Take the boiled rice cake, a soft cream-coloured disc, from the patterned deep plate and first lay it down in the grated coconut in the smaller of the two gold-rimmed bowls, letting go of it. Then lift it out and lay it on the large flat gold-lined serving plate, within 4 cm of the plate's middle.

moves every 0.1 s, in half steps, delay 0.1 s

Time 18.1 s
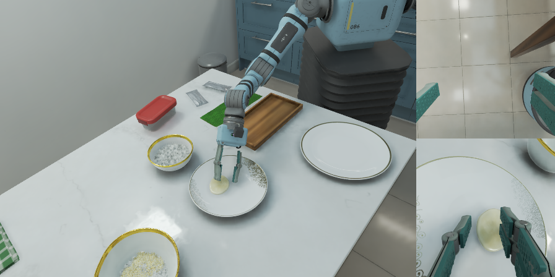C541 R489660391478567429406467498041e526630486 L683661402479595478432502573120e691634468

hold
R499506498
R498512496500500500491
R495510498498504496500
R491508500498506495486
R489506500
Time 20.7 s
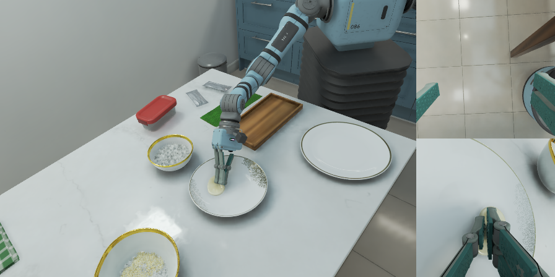C541 R485662390478566429421445473002e526628484 L683661402479595478432502573120e691634468

R498502501502496504500
hold
hold
hold
R500492500
R500482500
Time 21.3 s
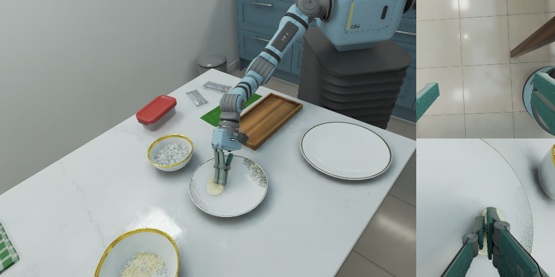C541 R485662390478567429424442470003e526628484 L683661402479595478432502573120e691634468

R499474498
R500472500
R500464500
R500456500
R500448500
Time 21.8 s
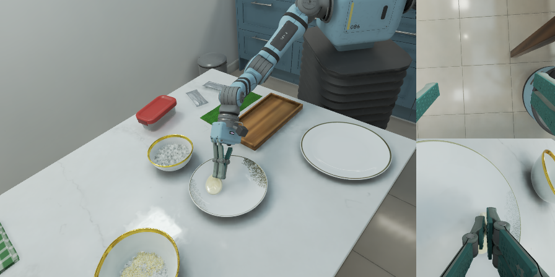C541 R485654390478567429424442470002e525626484 L683661402479595478432502573120e691634468

R500444500
R500442500
R500444500
R500450500
R500458500
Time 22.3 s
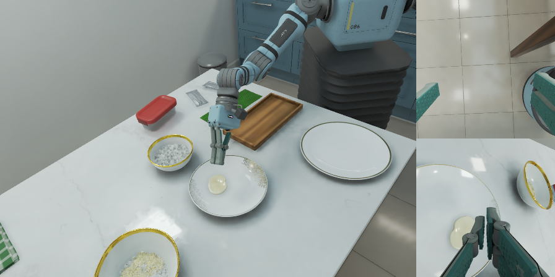C541 R485640390478567429424443470002e523621483 L683661402479595478432502573120e691634468

R500476500
hold
hold
hold
R499504498498504496513
R499510498498508490500
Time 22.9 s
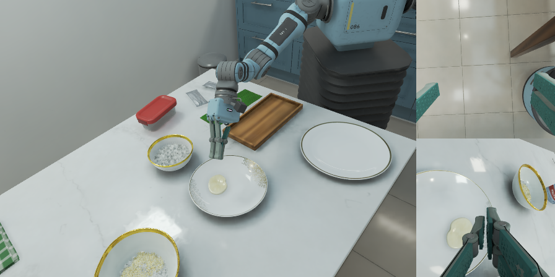C541 R485636390478567429424443470002e523619482 L683661402479595478432502573120e691634468

R498518496496512482500
R496526495494516476500
R496528495493520475500
R494530496492522473500
R494530496492522473500
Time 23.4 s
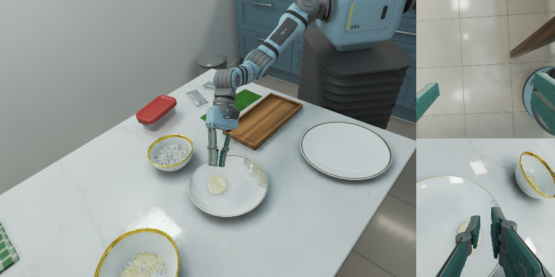C541 R484642389481567429411458485015e523619481 L683661402479595478432502573120e691634468

R496530495494520472500
R496530495494520472500
R496530495493522475500
R496530495493522475500
R496528495495520474500
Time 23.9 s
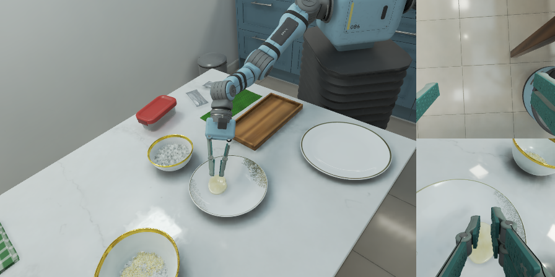C541 R482650388484567428402482505015e524619480 L683661402479595478432502573120e691634468

R497522497494518476500
R497518499496514482500
R497514499498508490500
R499514498498504496500
R498514501
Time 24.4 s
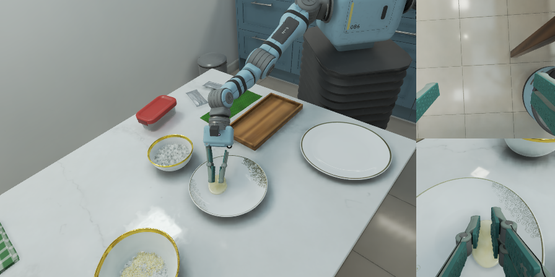C541 R482656387486567427402499518015e525617477 L683661402479595478432502573120e691634468

R498516501
R500518500
R503516501
R506508504502498499500
R511504506504496498500
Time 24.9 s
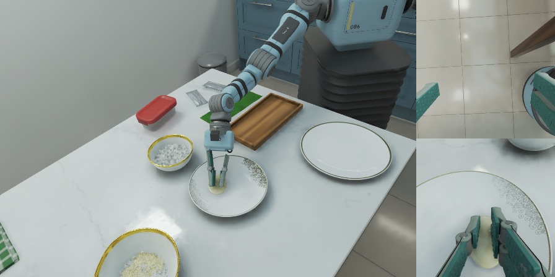C541 R482660387486567427402499518015e526617477 L683661402479595478432502573120e691634468

R517502510504492498500
R524500514504490500500
R528500518506490499500
R528502518505490498500
R526502519505488498500
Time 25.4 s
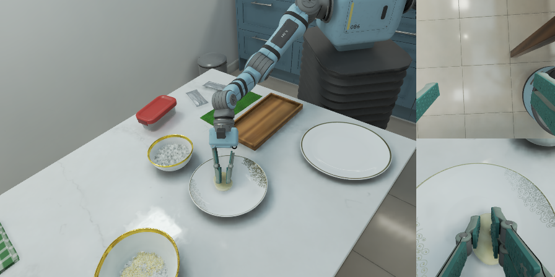C541 R487660390491570429401499511015e525622481 L683661402479595478432502573120e691634468

R526502519506488499500
R526502519508488499500
R524500520507488497500
R522500521505488498500
R523502523506488499500
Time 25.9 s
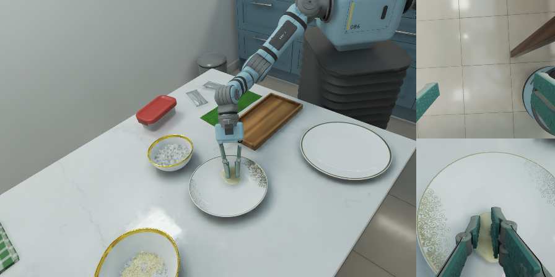C541 R494660395499574432400499501015e523626486 L683661402479595478432502573120e691634468

R523502523506490499500
R521500523506490499500
R519494524506488499500
R520490526508488499500
R518486527508488499500
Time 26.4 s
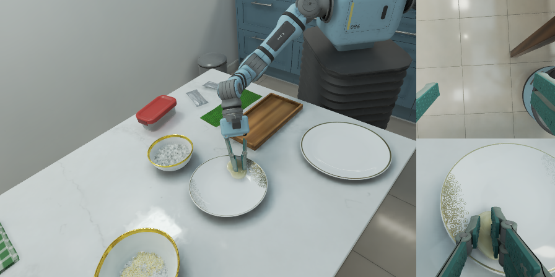C541 R500659401505577436400499491016e520628492 L683661402479595478432502573120e691634468

R518484525506490499500
R514488522505492498500
R509490516504494498500
hold
R502500504502498499500
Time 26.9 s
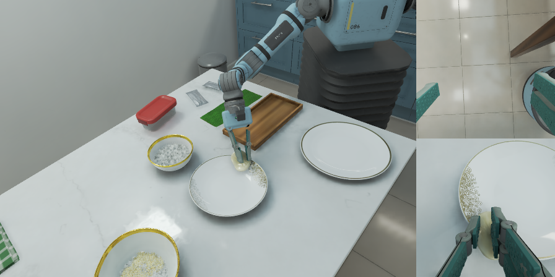C541 R503656406509579440401499484015e517627496 L683661402479595478432502573120e691634468

R501500502
hold
hold
R502498504
R505494507
R506494508
